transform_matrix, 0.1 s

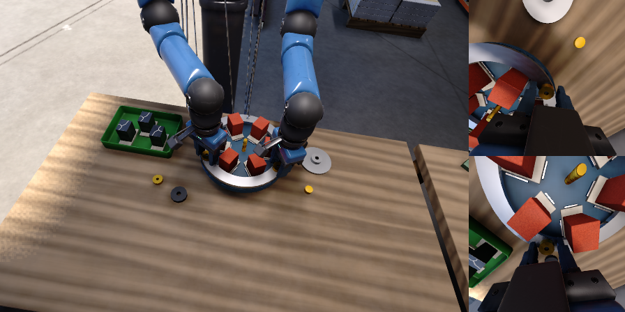R 459 -52 95, 0 0 -100, 67 74 0, 40. L 495 150 96, 1 0 -100, 96 27 1, 40. Base. Camera 838 -37 673, -54 9 -83, 4 100 8
right matrix: -0.743 0.669 -0.004 0.459 0.669 0.743 0.001 -0.052 0.004 -0.002 -1.000 0.095; gripper: 0.040
left matrix: -0.269 0.963 0.005 0.495 0.963 0.269 0.001 0.150 0.000 0.005 -1.000 0.096; gripper: 0.040
base: 0.000 0.000 0.000

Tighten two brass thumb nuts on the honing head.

right matrix: -0.936 0.351 -0.005 0.459 0.351 0.936 -0.001 -0.053 0.004 -0.002 -1.000 0.095; gripper: 0.017
left matrix: -0.604 0.797 0.004 0.495 0.797 0.604 0.003 0.150 0.000 0.005 -1.000 0.095; gripper: 0.017
